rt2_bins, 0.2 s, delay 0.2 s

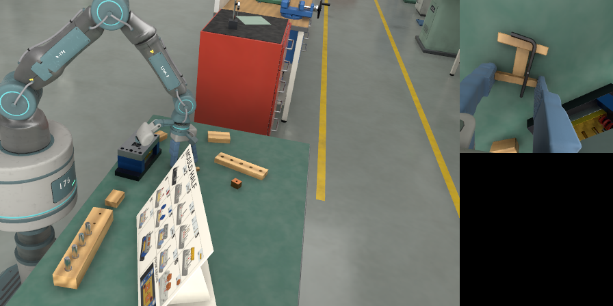R 493 187 12, -7 -7 -99, -70 -70 10, 68. Base. Camera 906 -1093 924, -14 83 -53, 97 23 11

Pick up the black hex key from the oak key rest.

0 128 128 128 128 128 128 17 128 128 128
